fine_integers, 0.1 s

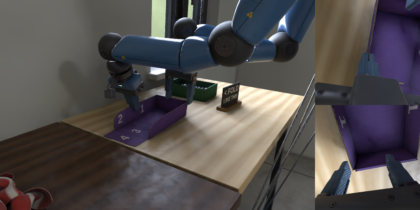R 464 -25 784, 5 -4 -100, 99 -11 6, 70. L 574 83 768, -5 -47 -88, -99 12 0, 1. Base. Camera 155 820 1061, 39 -86 -32, -90 -43 3
46353,-2469,78423,22944,20519,214,6993,57388,8343,76833,18220,-20496,4582,73,0,0,0

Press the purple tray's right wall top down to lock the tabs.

46310,-2539,77343,22968,20518,126,7036,57401,8430,76599,18187,-20485,4582,30,-4,-1,-1
